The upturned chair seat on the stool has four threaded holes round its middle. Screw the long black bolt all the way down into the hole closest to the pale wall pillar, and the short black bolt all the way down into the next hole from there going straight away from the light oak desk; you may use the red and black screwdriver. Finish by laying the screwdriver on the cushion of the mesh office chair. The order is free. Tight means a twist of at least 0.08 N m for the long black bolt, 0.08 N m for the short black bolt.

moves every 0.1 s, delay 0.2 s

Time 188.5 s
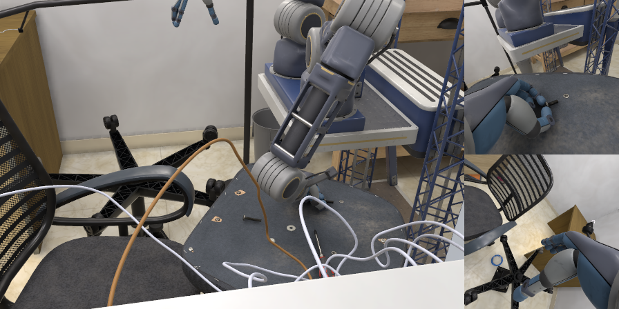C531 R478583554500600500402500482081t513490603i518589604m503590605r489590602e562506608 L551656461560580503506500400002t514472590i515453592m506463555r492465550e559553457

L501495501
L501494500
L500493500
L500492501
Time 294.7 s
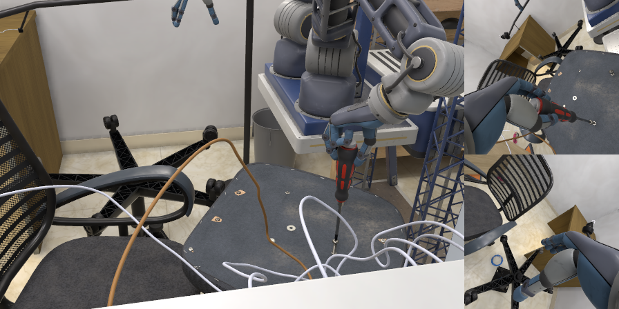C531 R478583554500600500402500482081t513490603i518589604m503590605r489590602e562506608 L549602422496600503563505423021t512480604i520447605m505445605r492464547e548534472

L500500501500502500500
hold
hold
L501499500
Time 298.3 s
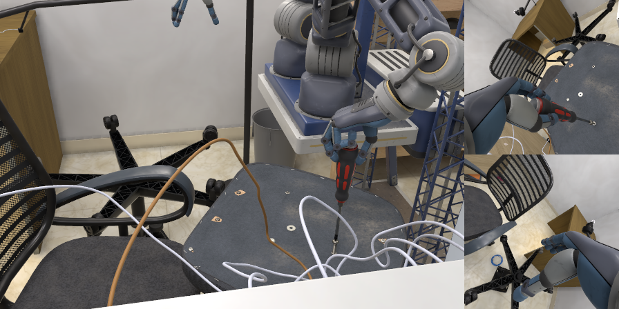C531 R478583554500600500402500482081t513490603i518589604m503590605r489590602e562506608 L549602421496600500598504482021t513480604i520447605m505445605r492464547e550523485

L501499500500442500500
L501499500500442500500
L501499500500447500500
L502500500500467500500
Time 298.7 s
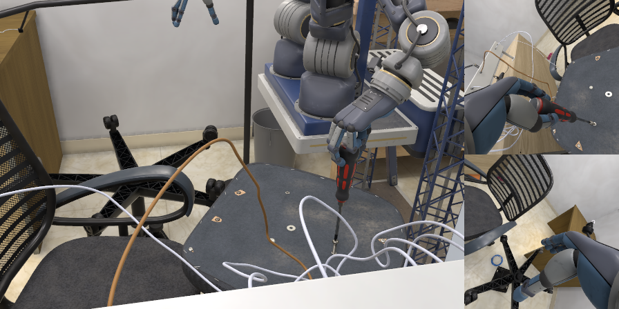C531 R478583554500600500402500482081t513490603i518589604m503590605r489590602e562506608 L549602421497600496577505564021t513480604i520447605m505445605r492464547e548513504

L501501499499492500500
L500500500499522499500
L500500501500546499500
L501500500500557500500
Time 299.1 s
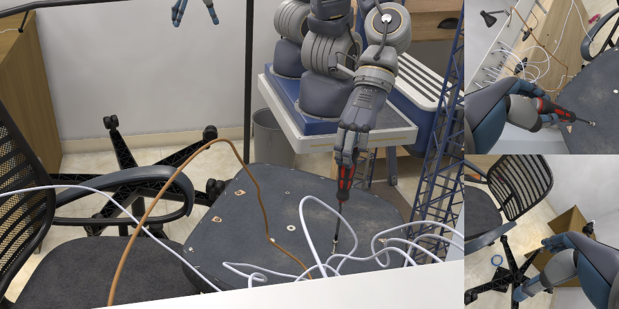C531 R478583554500600500402500482081t513490603i518589604m503590605r489590602e562506608 L549602421498600495551505586021t513480604i520447605m505445605r492464547e548512507

L502500501500559500500
L502500502500560500500
L501500501500559500500
L502500501501558500500e504527462
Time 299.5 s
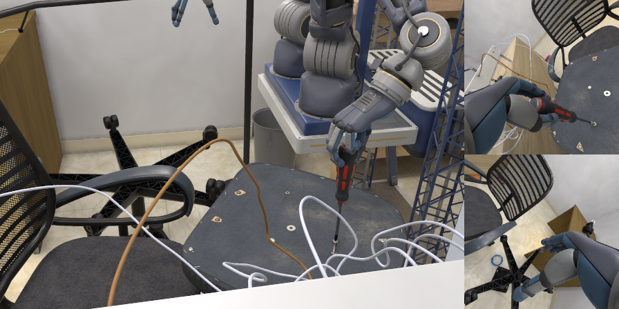C531 R478583554500600500402500482081t513490603i518589604m503590605r489590602e562506608 L549602421496600497598504521021t513480604i520447605m505445605r492464547e549521488

L502500501501558500500
L502500501500558500500
L501500501500554500500
L501500500501533500500
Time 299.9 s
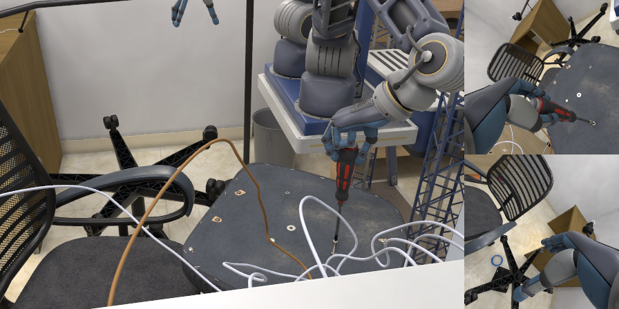C531 R478583554500600500402500482081t513490603i518589604m503590605r489590602e562506608 L549602422496600502578504438021t513480604i520447605m505446605r492464547e549532475

L500500500501512500500
hold
hold
L501499501t500478493
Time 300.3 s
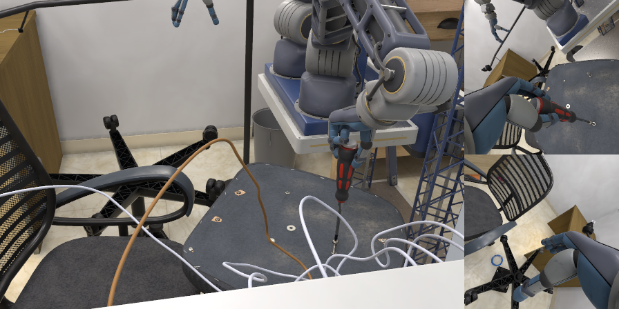C531 R478583554500600500402500482081t513490603i518589604m503590605r489590602e562506608 L549602422497600504546505412021t513480604i520447605m505445605r492464547e547535472

L501498501499495501500
L501498500499475501500
L500498500500454500500
L500498501500444500500
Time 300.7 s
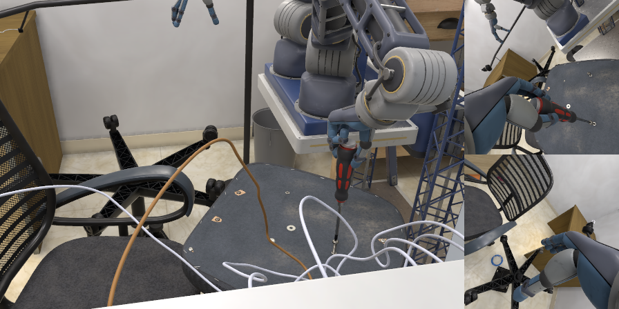C531 R478583554500600500402500482081t513490603i518589604m503590605r489590602e562506608 L549602422496600503553504415021t513480604i520447605m505445605r492464547e548534473

L500498501500442500500
L500498500500442500500
L500498499500443501500e502472539
L501498500499443500500
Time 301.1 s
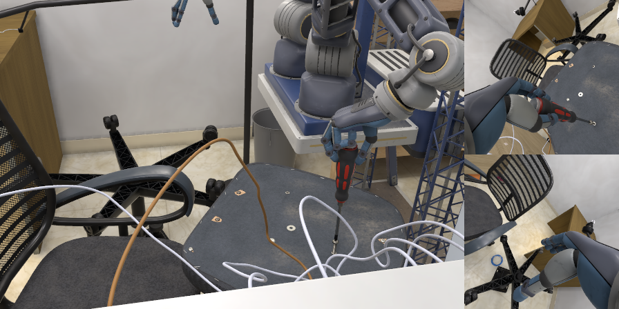C531 R478583554500600500402500482081t513490603i518589604m503590605r489590602e562506608 L549602421496600500598504482021t513480604i520447605m505445605r492464547e549523485

L501499500499442500500
L501499500500442500500
L501499500500446500500
L501499500499467500500
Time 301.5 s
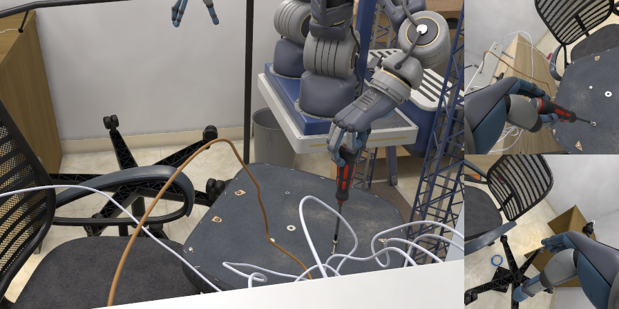C531 R478583554500600500402500482081t513490603i518589604m503590605r489590602e562506608 L549602421497600496577505564021t513480604i520447605m505445605r492464547e549513504

L501500500499493500500
L501501499500523499500
L500500500500546499500
L501500501500556500500
